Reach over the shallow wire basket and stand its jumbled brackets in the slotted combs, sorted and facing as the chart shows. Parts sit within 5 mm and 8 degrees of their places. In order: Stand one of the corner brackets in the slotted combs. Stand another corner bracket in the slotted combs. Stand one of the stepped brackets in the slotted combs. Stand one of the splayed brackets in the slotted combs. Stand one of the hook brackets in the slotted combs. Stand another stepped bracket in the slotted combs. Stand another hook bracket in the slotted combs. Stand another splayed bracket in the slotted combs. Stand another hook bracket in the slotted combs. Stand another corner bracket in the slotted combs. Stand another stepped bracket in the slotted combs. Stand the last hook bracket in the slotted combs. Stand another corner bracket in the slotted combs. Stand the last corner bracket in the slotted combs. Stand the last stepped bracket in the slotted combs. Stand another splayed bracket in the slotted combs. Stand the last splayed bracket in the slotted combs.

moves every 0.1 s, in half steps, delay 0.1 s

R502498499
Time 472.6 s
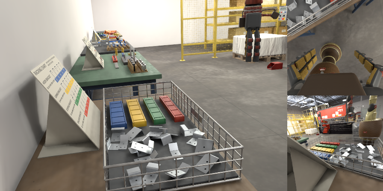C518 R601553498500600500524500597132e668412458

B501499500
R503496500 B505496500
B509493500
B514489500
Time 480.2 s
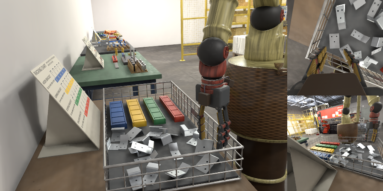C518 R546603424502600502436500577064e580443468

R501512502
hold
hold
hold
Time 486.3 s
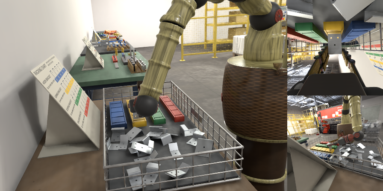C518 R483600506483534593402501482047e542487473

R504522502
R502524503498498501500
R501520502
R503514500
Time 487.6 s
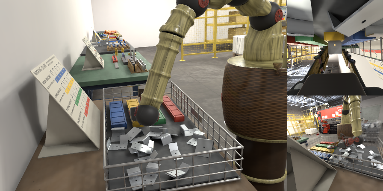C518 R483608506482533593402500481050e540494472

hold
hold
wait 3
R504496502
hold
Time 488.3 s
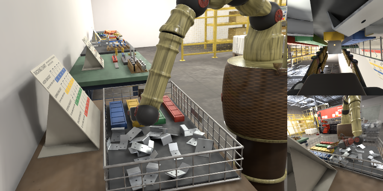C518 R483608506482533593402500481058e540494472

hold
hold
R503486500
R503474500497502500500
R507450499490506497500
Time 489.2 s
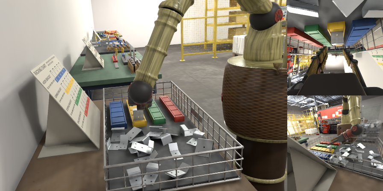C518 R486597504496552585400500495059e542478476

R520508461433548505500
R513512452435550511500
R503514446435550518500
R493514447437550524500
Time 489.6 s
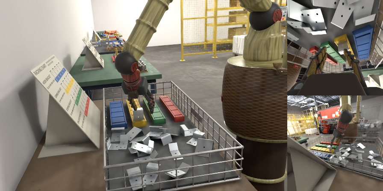C518 R489600495515585550404500529064e543463488

R483514450441550529500
R475514456448550531500
R473512465455546530500
R477506477469534525500
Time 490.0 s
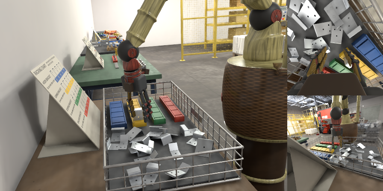C518 R485603484506599509421499561064e545454500

R486502488481522518500
R495500497491512507500
hold
R500496500498500501500
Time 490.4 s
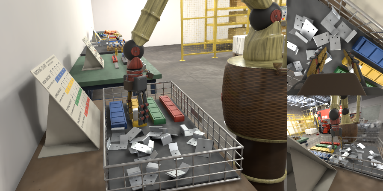C518 R482604482496600497431500572064e547452504

hold
hold
R502506503
R504518505500498500500
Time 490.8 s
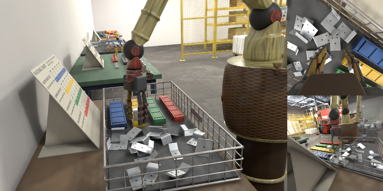C518 R482604482496600496430500572064e547451504

R504530505
R501532502
R504532502
R503526500498498501460
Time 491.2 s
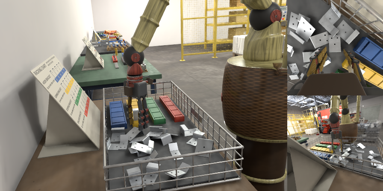C518 R482611482496600497430500571064e544456503

R503518500498498501460
R504508502500500500460
R503500500
R503498500501500502460
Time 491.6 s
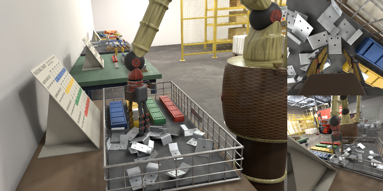C518 R482615482496600496429500571060e542459503

R501496502501500502460
R501496502500500500460
R501496502498500501490
R501496502498500501490
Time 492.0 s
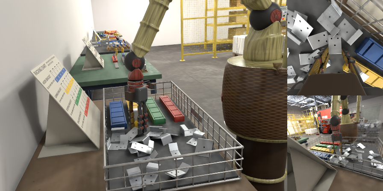C518 R482615482496600497429500571047e542459503

R504496502500500500490
hold
hold
hold
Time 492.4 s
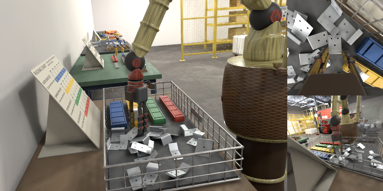C518 R482615482496600497429499571047e543459503

R501496502
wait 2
R501488502
R502474503
R505446506503496498500
R511422517508490494500
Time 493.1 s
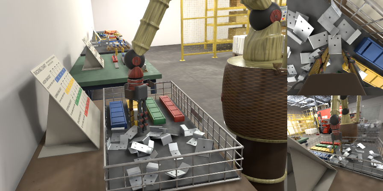C518 R482612483496600497429499570047e543458503

R521410549524472481500
R529410584540454471500
R522416605551448467500
R514426611558448470500
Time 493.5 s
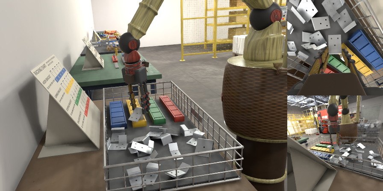C518 R486594495508598517414499551047e548448504

R505446613564450475500
R493464613569450481500
R484496609570452485500
R475522601569452491500
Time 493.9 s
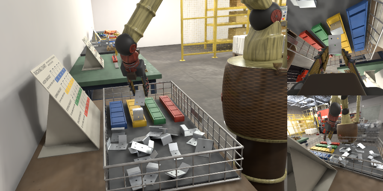C518 R486585518509579561401499516047e546451501

R469546586564456498500
R467556564557460504500
R479546542539472505500
R489526521521482504500
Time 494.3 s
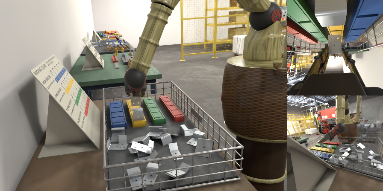C518 R479596535489546588401501487047e538471494

R497506510
R504500505
hold
hold
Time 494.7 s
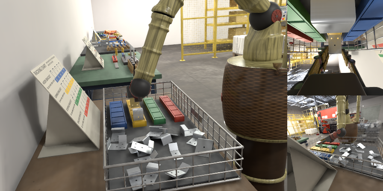C518 R478598536484541590402500482047e537477493

hold
R501498502501500502500
R503500500503500500500
R504508502506500501500
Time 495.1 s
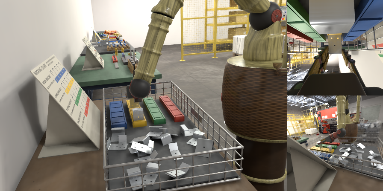C518 R478598536484540590402500482047e537477493

R502514503
R502520503
R501520502
R503524500
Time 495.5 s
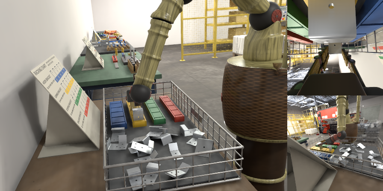C518 R478602536484538591402501482047e535482492

R502524503
R501518502
R503510500
hold
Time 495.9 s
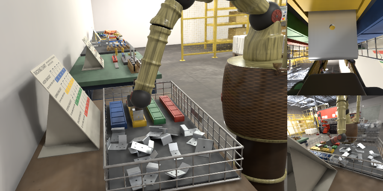C518 R478607536484538591402501482047e534487492

hold
hold
R502496503500500500511
hold
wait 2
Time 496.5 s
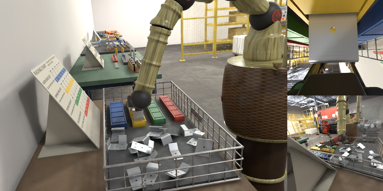C518 R478608536484538591402501482047e534487492

hold
hold
hold
hold
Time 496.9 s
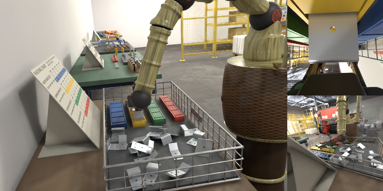C518 R478608536484538591402501482058e534487492

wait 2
R503488500
R503476500
R506450498498502504500
R512432493493508511460
R532448472480522526460
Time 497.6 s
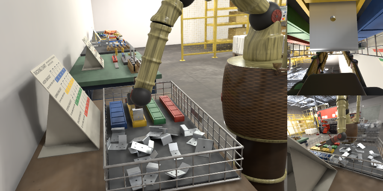C518 R478603536483539591402500482058e535483492

R550478453468536543460
R559500443464544551500
R561508442463548550460
R558508441466552547460
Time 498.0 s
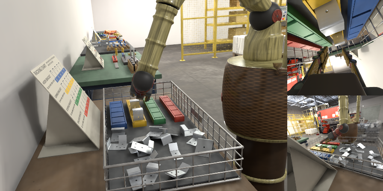C518 R487597528490552585404471507050e542469491

R557508440468556546460
R557508440469560545467
R557508440471560544500
R557508440472562542500
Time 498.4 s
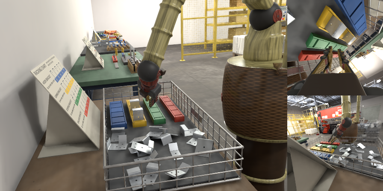C518 R499599515500570572430448550015e549461490

R554506439474564541500
R553506438474566538500
R552508436475568535500
R548508439478570533500
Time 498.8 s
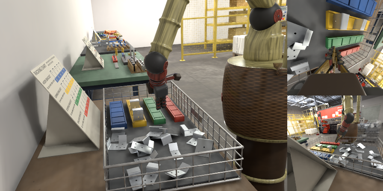C518 R510601501505583556478446582000e556454490

R547508440479570532500
R547508440478572530500
R547506440478572527500
R545506441480574526500
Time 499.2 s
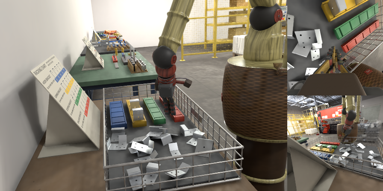C518 R520603488508592538533461586000e562449490

R541506442480574523500
R542508444481574521500
R538510445482576519500
R537510447482576516500
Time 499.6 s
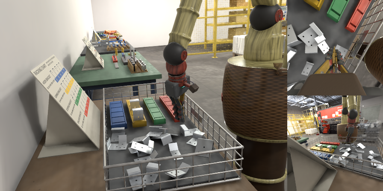C518 R529605476507598521579481559000e568446490

R536510449482576516500
R533510451483572514500
R531508458484564512500
R520504471488548507500
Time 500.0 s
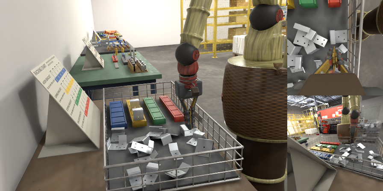C518 R536607465503600506599496510000e573445489

R515502483491530505500
R507500492494514502500
hold
R501498502500502500500
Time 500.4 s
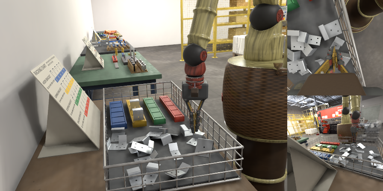C518 R539608460499600500599501486000e576444489

hold
hold
R500508500
R498520501
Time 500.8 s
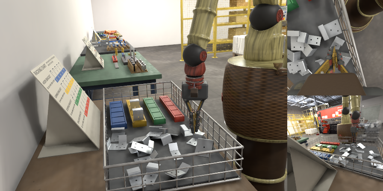C518 R539609460499600500599501485000e576445488

R498532501
R500536500
R503534500498500501500
R504528502
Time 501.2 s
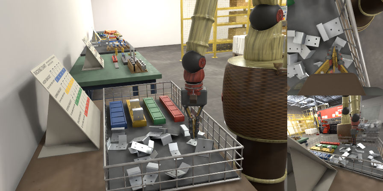C518 R538615460500600500599500485000e572450486

R502518503
R501510502
R495502497500498500500
R487502490500496500500
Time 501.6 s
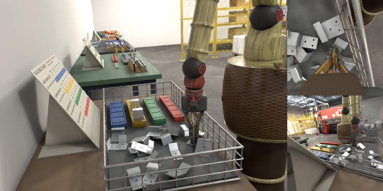C518 R538620460499600499599500485000e570453485

R475502479500492500500
R468502472498488501500
R464502470498480501500
R468502472498474501500
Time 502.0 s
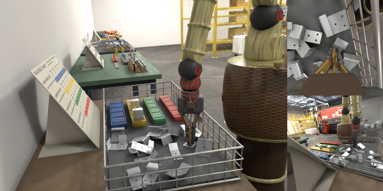C518 R534620456500600499600500490000e568455483

R475502474500466500500
R480502478498460501500
R488502484498456501500
R494502489498456501500
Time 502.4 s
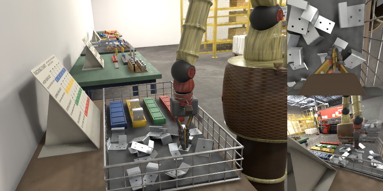C518 R527620450500600499599500514000e566458481

R501502494499466498500
R503502498499476498500
R503502500
hold
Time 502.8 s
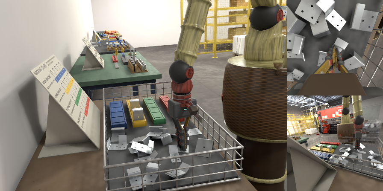C518 R526620449500600499593500538000e565458480

hold
R503494500
R503482500500498500500
R502454503500496500500
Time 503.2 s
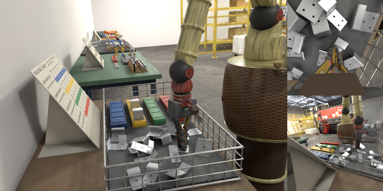C518 R526620449500600499592500539000e566458480

R502430503498490501540
R505438506494470499540
R508462507493450498540
R506484508493440498540
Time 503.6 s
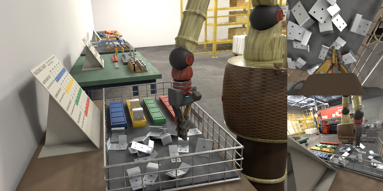C518 R527609449500600497585501553001e570450484

R504490505493438501540
R505492506491438502540
R507492509491438505537
R506494511491438505500
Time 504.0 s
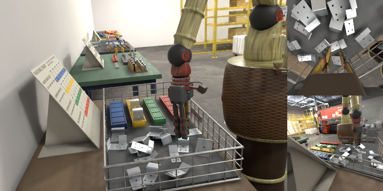C518 R527607450502600492552506585033e570448488

R505494509492438506500
R503494508492438506500e495502507
R503494508492438509500e497500510
R503496508492440509500
